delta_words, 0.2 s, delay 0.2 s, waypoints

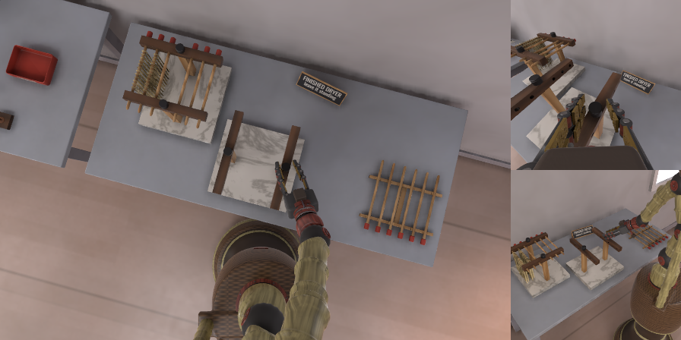R 108 1133 91, -21 62 76, 97 0 26, 45. Base. Camera 1412, 0 100 7, 100 0 0

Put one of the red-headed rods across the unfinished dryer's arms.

R right 3 up 22 near 6 tipaway 1 B500499500
